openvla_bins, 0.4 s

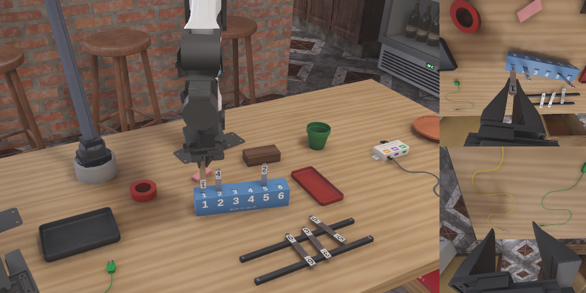R -332 224 629, 1 85 53, 81 -32 49, 75. L -36 33 919, 2 88 48, 99 -9 14, 12. Camera 641, -1 -85 -53

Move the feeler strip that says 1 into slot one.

128 128 128 128 128 128 255 128 135 132 136 128 128 29
